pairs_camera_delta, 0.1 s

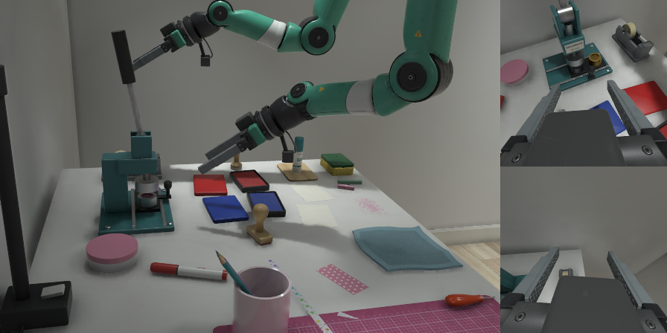R -281 -251 1214, -86 48 14, -5 -36 93, 80. L -89 -12 1055, -83 49 26, 8 -35 93, 77. Base. Camera 491, 5 -93 -35

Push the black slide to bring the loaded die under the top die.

R: position x=+0 y=+0 z=+0 rotation rx=+0.0 ry=+0.0 rz=+0.1 | L: position x=+12 y=-8 z=-6 rotation rx=+0.1 ry=+0.8 rz=+1.6 grip=+3 | base forward=+0 left=+0 turn_left=+0.0
